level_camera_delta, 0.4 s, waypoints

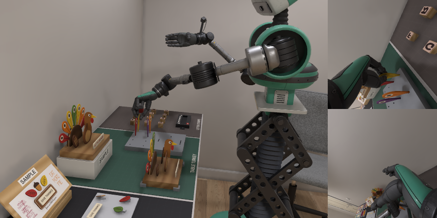R 80 131 1628, -37 1 -93, -93 5 37, 96, tips 15 -12 123, 21 106 124, 4 106 125, -13 107 122, -28 104 102. L -92 496 1411, -17 84 -52, 98 8 -20, 0, tips 15 -40 124, 23 -53 126, 7 -53 125, -10 -41 57, -21 -41 52. Base. Camera 589, 2 30 95, 100 -5 0

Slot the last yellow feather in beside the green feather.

R500500500 L504468487498500501500t502483493i498510496m498509495r499499499l500499499 B500500500
